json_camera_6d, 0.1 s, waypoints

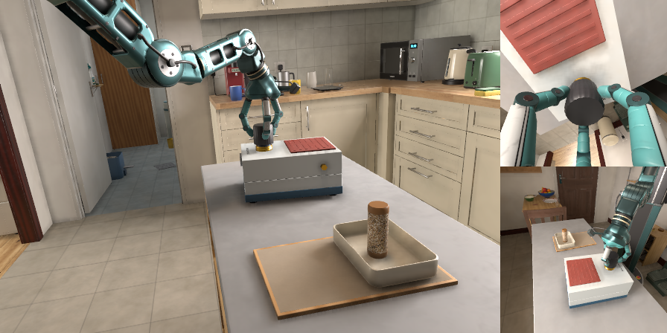R 36 -96 993, 3 97 25, -78 18 -60, 49, tips 0 -33 152, 29 17 152, -28 16 151. Base. Camera 1178, -8 -95 -29
{"arm": {"position": [0.036, -0.096, 0.993], "rotation": [0.629, 0.179, -0.756, -0.777, 0.178, -0.604], "gripper": 0.049, "thumb": [0.000, -0.033, 0.152], "index": [0.029, 0.017, 0.152], "middle": [-0.028, 0.016, 0.151]}, "base": [0.000, 0.000, 0.000]}

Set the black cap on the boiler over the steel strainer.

{"arm": {"position": [0.037, -0.085, 0.997], "rotation": [0.629, 0.180, -0.756, -0.777, 0.179, -0.604], "gripper": 0.034, "thumb": [0.000, -0.003, 0.138], "index": [-0.007, -0.005, 0.129], "middle": [0.008, -0.004, 0.129]}, "base": [0.000, 0.000, 0.000]}
